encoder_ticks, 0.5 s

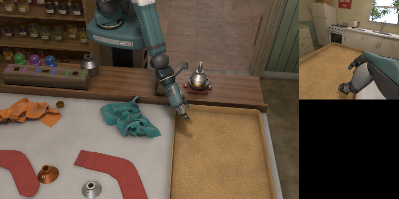R joints -49 39 110 -16 48, 444 491 155, -13 53 -84, 98 22 -1, 35, tips 15 12 125, 15 81 126, 6 43 74. Torso joints 701. Base. Camera 1409 628 1163, -68 -21 -70, -30 95 0
1493,2489,3299,1861,2590,35,15,12,125,15,81,126,6,43,74,701,0,0,2048

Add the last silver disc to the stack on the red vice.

1630,2589,3152,1914,2572,35,15,12,124,15,81,125,6,43,74,701,0,0,2048
